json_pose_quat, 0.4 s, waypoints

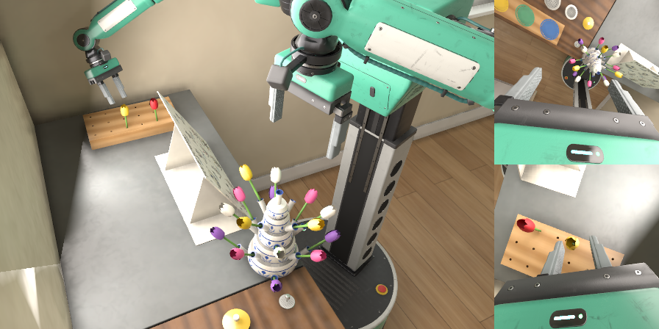R 436 -696 980, -6 49 -87, 99 17 3, 42. L 541 178 1419, 1 -1 -100, 0 -100 1, 110. Base. Camera 988 508 1862, -51 -52 -69, -73 69 2
{"right": {"position": [0.436, -0.696, 0.980], "rotation": [0.188, -0.620, -0.741, -0.175], "gripper": 0.042}, "left": {"position": [0.541, 0.178, 1.419], "rotation": [0.003, 1.000, 0.000, 0.003], "gripper": 0.110}, "base": [0.000, 0.000, 0.000]}

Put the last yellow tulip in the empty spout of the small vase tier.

{"right": {"position": [0.430, -0.723, 0.967], "rotation": [0.187, -0.622, -0.740, -0.175]}, "left": {"rotation": [0.004, 1.000, 0.000, 0.003]}}
